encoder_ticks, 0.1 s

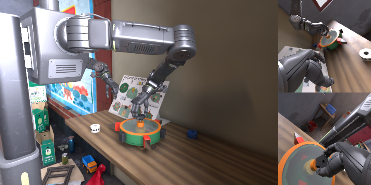R joints 90 44 -120 104 118 -76 -121, 355 -188 128, 0 0 -100, -98 18 0, 34, tips 13 14 105, 20 60 105, 5 61 105, -8 36 47, -18 35 43. L joints 73 55 -96 120 84 -42 -20, 401 97 161, 0 -1 -100, -16 99 -1, 33, tips 13 -8 104, 13 -70 105, 5 -36 62, -8 -34 55, -18 -33 50. Torso joints 808. Base. Camera -192 -699 407, 71 67 -21, 69 -72 2
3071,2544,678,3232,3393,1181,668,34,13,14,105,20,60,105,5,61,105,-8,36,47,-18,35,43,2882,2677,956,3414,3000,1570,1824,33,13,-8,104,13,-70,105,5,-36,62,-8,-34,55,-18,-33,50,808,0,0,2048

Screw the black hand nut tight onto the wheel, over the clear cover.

3079,2533,651,3225,3402,1203,655,19,14,30,101,19,52,104,5,53,103,-8,36,47,-18,35,43,2881,2677,955,3413,2999,1571,1823,33,13,-8,104,13,-70,105,5,-36,61,-8,-34,55,-18,-33,49,808,0,0,2048
